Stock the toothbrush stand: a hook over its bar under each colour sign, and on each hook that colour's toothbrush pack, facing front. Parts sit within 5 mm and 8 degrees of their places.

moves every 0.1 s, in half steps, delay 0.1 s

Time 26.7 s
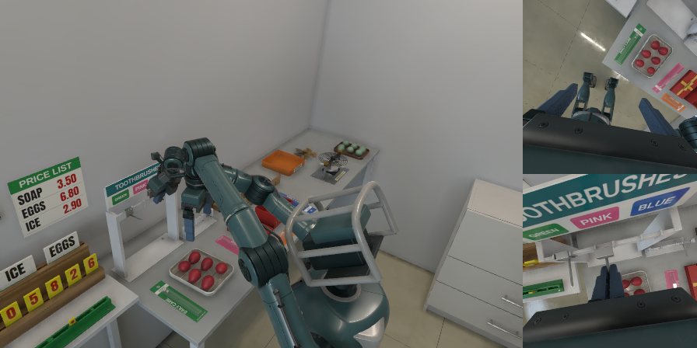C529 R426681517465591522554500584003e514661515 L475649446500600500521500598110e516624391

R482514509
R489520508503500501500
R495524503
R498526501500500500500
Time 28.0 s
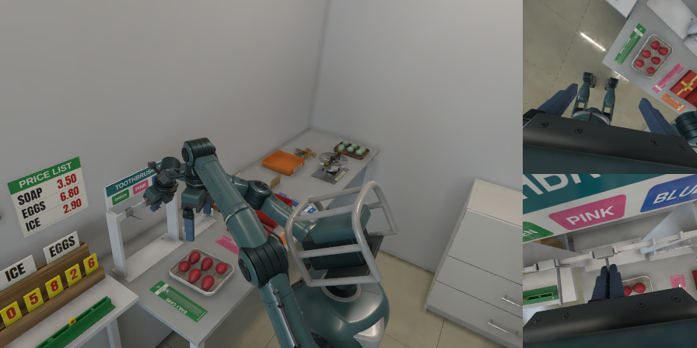C529 R422691519465591523553500584003e512666515 L475649446501600500521500598110e516624391

hold
hold
hold
hold
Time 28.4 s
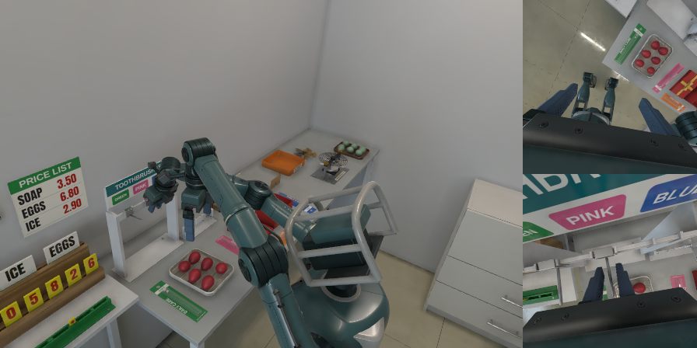C529 R422691519465591523554500584025e512666515 L475649446501600500521500598110e516624391

hold
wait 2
R511492494
R524482485
R541468476e528482526
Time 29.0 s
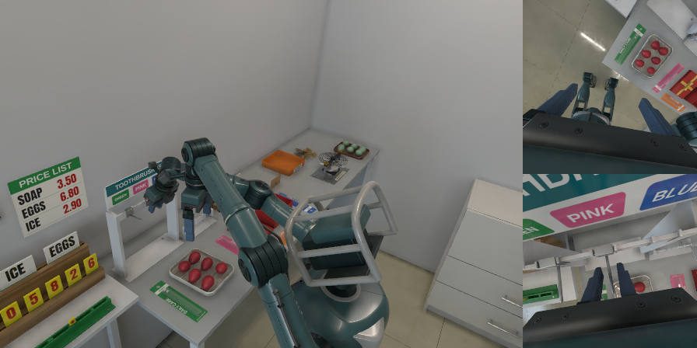C529 R423690518464591523553500585025e512666516 L475649446501600500521500598110e516624391

R553464472e535478531
R560478497500496500500
R560502531500492500500
R550520568500490500500
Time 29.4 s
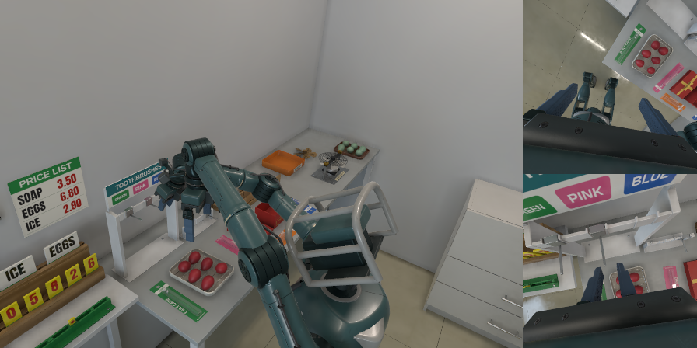C529 R435685516464590523552499586025e519663523 L475649446501600500521500598110e516624391

R540530587500488500500
R531540592498486501500
R525550584498486501500
R516560564500488500500
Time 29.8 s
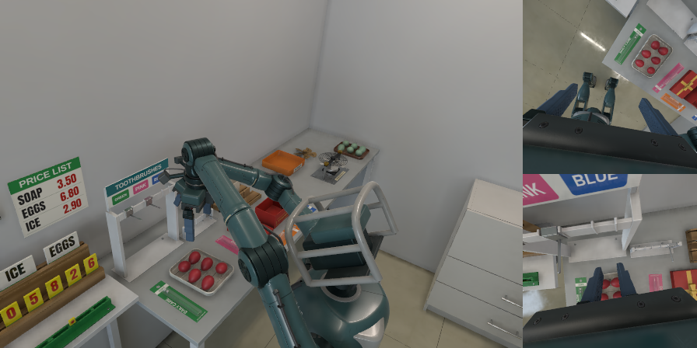C529 R443692533461590519544500590025e531669535 L475649446501600500521500598110e516624391

R509562543500492500500
R504550520501494502500
R502532508
R501516502
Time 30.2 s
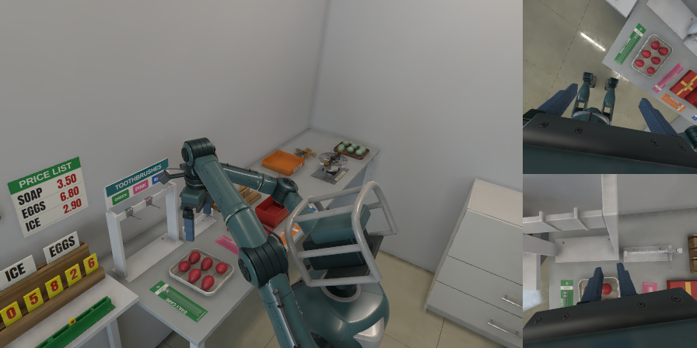C529 R445704541459590516538500592025e538676540 L475649446501600500521500598110e516624391

Re500496500
hold
hold
B500500499
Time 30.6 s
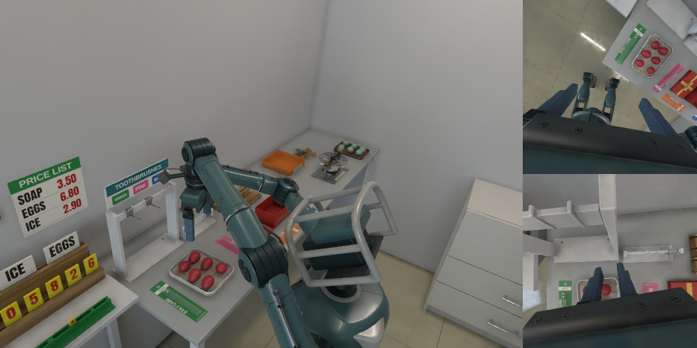C529 R445705541459590517538500592025e538676541 L475649446500600500521500598110e516624391

B500495489
B502488472
B504480455
B504477448
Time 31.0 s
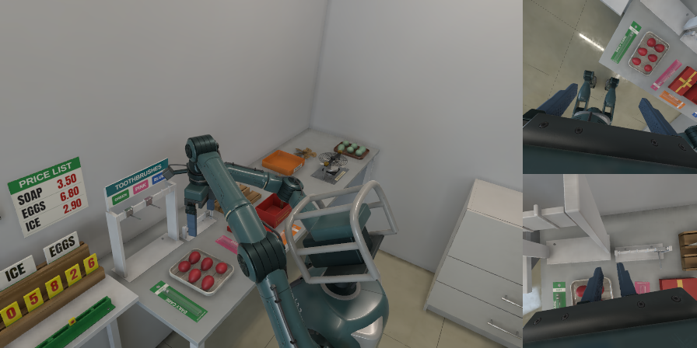C529 R451704550460590519543500590025e543676544 L477649454501600500526500596110e516624395

B504479451
B503485466
B501494485
hold
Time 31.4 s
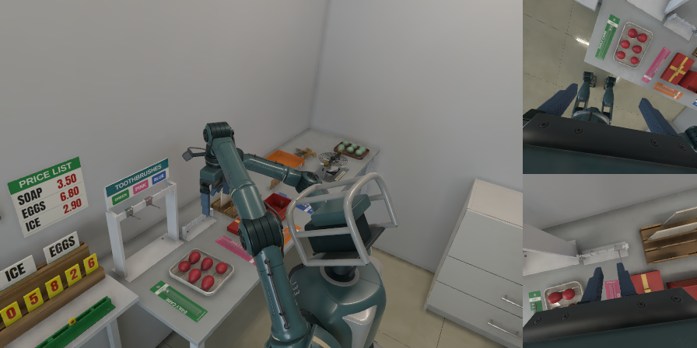C529 R470705573463590523554501584025e561676556 L483649475500600499538500592110e514624412

hold
hold
R501502502
hold
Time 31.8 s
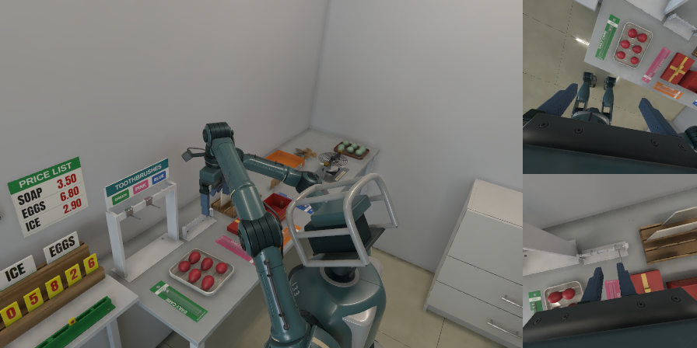C529 R469705572463590523554500584025e562676556 L483649473500600500538500593110e514624412

hold
hold
R500502500
R498510505
R495522512
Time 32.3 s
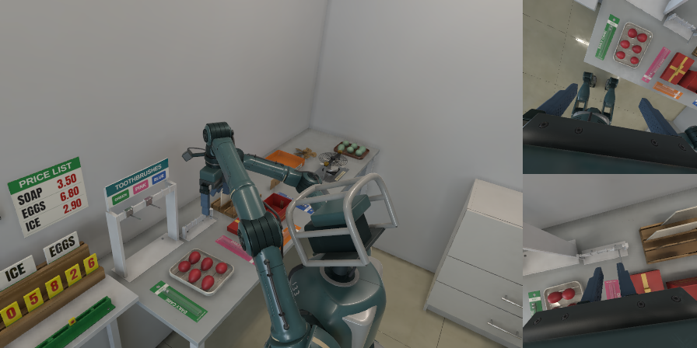C529 R469705572463590523554500584025e562676556 L483649473500600500538500593110e514624412

R492548523
R487570532
R486584537
R487586534
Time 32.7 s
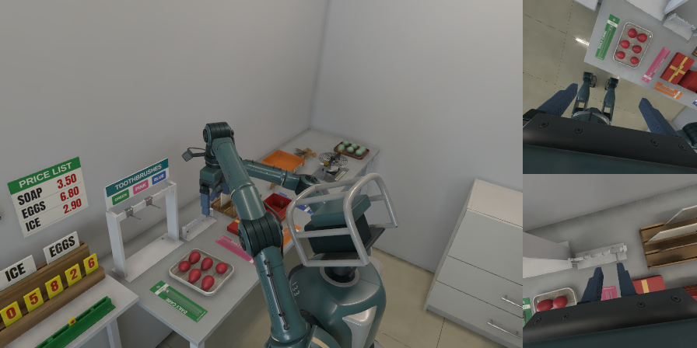C529 R467716578463590523554500584025e561680556 L483649473500600500538500593110e514624412

R491580525
R494568519
R497548511
R499530503
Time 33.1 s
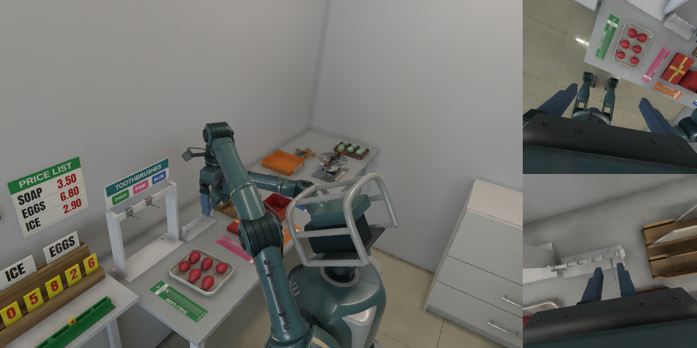C529 R466732583463590523554500584025e560687556 L483649473500600500538500593110e514624412

R500512500
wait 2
R500500500
R500502500
R500508500
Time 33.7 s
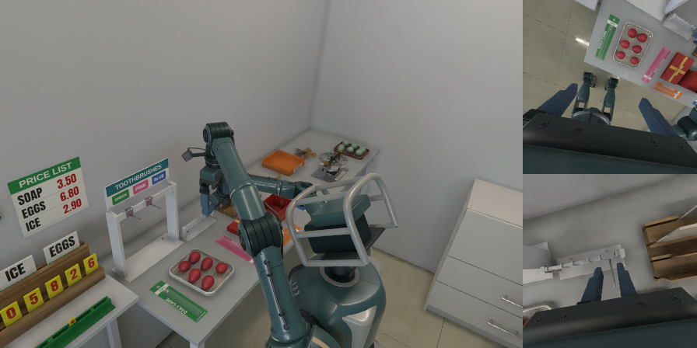C529 R465735583463590523554500584025e560688556 L483649473500600500538500593110e514624412

R500516500e498498501
R498528501
R498536501
R500544500
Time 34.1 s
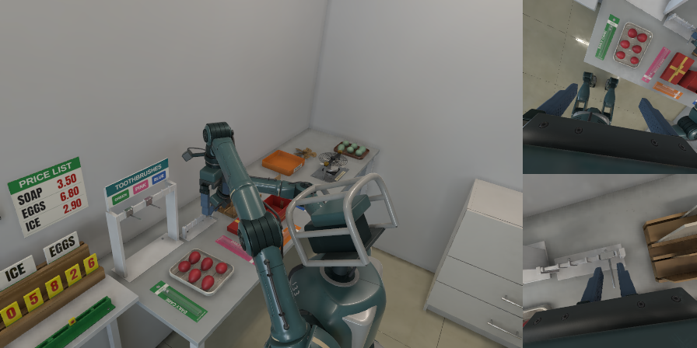C529 R465738583463590523554500584025e560688556 L483649473500600500538500593110e514624412

R500542500
R500534500
R500522500
R500512500
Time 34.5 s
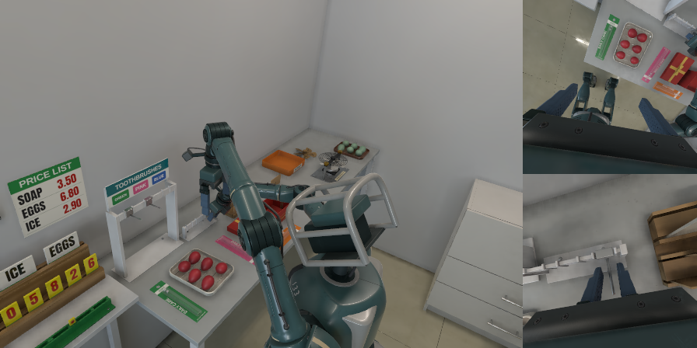C529 R465746583463590523554500584025e559692556 L483649474500600500538500593110e514624412

hold
hold
R500498500500500500474
hold
